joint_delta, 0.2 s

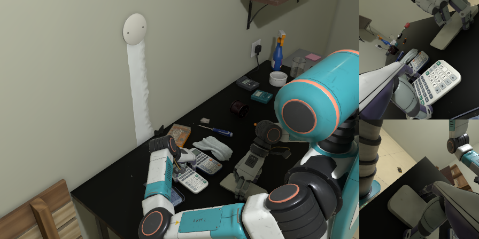R joints 15 53 -33 132 70 -69 -42, 318 -120 16, 6 0 -100, -1 100 0, 91, tips 15 -6 122, 24 100 120, 6 101 123, -9 31 79, -18 32 70. L joints 59 23 -64 83 79 -65 -51, 536 -31 18, 11 -1 -99, 9 100 0, 70, tips 15 -4 123, 24 -90 123, 7 -89 123, -8 -28 64, -17 -31 57. Torso joints 339. Camera -85 689 959, 54 -60 -59, -75 -66 -1

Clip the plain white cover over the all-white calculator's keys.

R500498498498497501499501t500500500m500500500r500500499l500500500 L500500500499499500500485t502464493i498518501m499520497r500500499l501500501
